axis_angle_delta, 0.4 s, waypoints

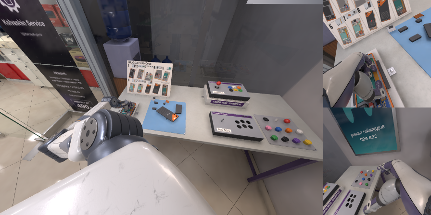R 529 -133 416, 58 58 -57, 73 -68 7, 96, tips 15 -12 123, 21 106 124, 4 106 125, -13 107 122, -28 104 102. L 200 691 24, 17 -17 -97, -68 -73 1, 14, tips 17 -26 105, 17 -67 107, 7 -44 72, -10 -41 64, -21 -39 57. Base. Head 57 46. Camera 94 68 672, 37 58 -72, 84 -54 0

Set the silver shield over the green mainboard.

right position: -0.1 0.0 0.0
left position: -1.1 1.0 2.2; rotation: -0.14 0.00 0.99 0.7; gripper: 1.7; thumb: 0.0 0.2 0.1; index: 0.0 -0.3 0.1; middle: 0.0 0.0 0.3; ring: 0.0 0.1 0.1; little: 0.0 0.0 0.2
base: 0.0 0.0 0.0
